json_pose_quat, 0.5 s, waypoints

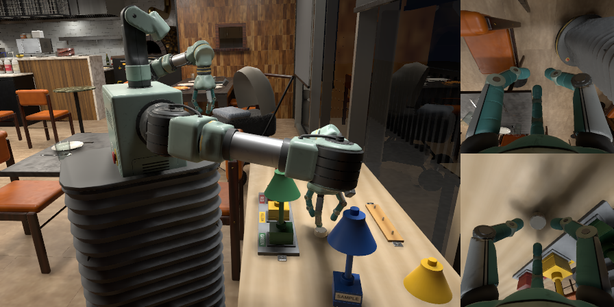R 466 -261 59, 0 0 -100, -93 38 0, 52, tips 0 -34 146, 29 16 147, -29 17 146. L 354 379 289, 0 0 -100, -2 -100 0, 29, tips 0 23 146, 20 -11 146, -19 -11 146. Base. Camera -129 -935 559, 39 86 -32, 91 -42 -3
{"right": {"position": [0.466, -0.261, 0.059], "rotation": [0.001, -0.558, 0.830, 0.000], "gripper": 0.052, "thumb": [0.000, -0.034, 0.146], "index": [0.029, 0.016, 0.147], "middle": [-0.029, 0.017, 0.146]}, "left": {"position": [0.354, 0.379, 0.289], "rotation": [0.001, 1.000, -0.011, 0.001], "gripper": 0.029, "thumb": [0.000, 0.023, 0.146], "index": [0.020, -0.011, 0.146], "middle": [-0.019, -0.011, 0.146]}, "base": [0.000, 0.000, 0.000]}

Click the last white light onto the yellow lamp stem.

{"right": {"position": [0.465, -0.261, 0.017], "index": [0.030, 0.016, 0.147], "middle": [-0.029, 0.018, 0.146]}, "left": {"rotation": [0.001, 1.000, -0.011, 0.000]}}
